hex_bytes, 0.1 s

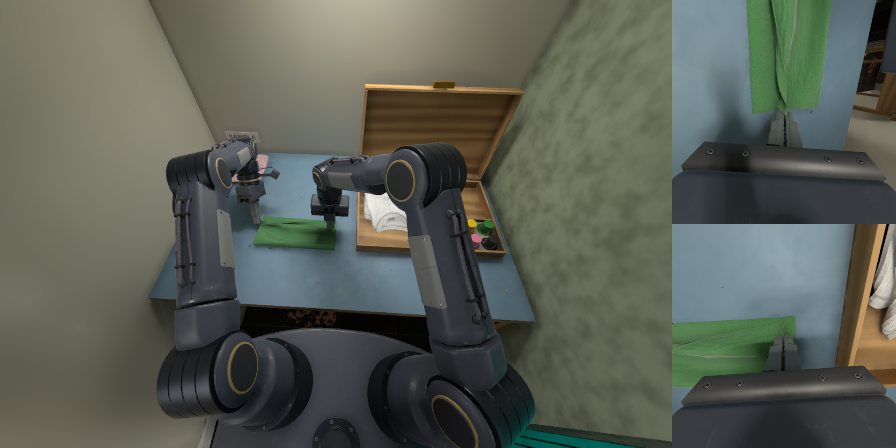R -17 679 471, 0 100 0, 100 0 -6, 2. L -263 681 490, 8 81 -58, -12 -57 -81, 1. Base. Head 5 55. Camera 708, 0 82 57, 100 0 0

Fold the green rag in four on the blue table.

81A803809800800800FFF8047E47F8800800800FD7800800800800800
